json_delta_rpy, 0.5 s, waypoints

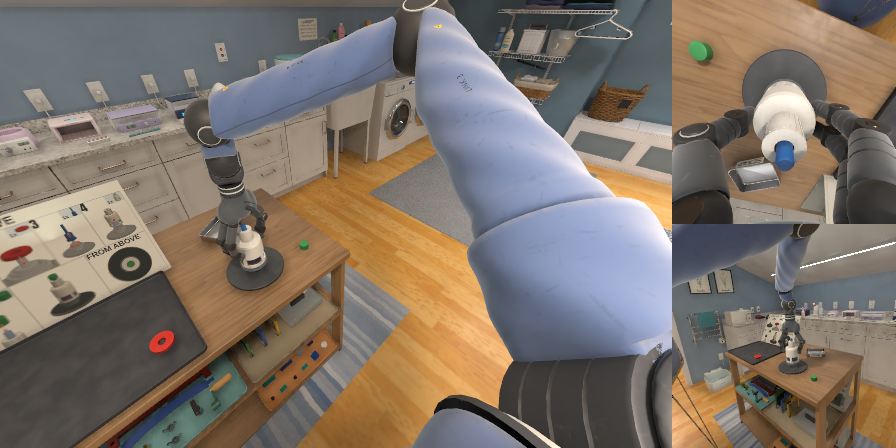R 737 -34 898, 0 0 -100, -57 82 0, 68, tips 0 -47 177, 15 44 179, -15 44 178. Camera 134 -39 1430, 69 -32 -65, -42 -91 0

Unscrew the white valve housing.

{"arm": {"position": {"x": 0.7, "y": 0.3, "z": 1.2}, "rotation": {"roll": 0.2, "pitch": 0.1, "yaw": 52.7}, "grip": 0.33, "thumb": {"thumb_x": 0.0, "thumb_y": 35.0, "thumb_z": -9.7}, "index": {"index_x": 0.0, "index_y": -25.0, "index_z": -5.5}, "middle": {"middle_x": 0.0, "middle_y": -26.8, "middle_z": -6.3}}}
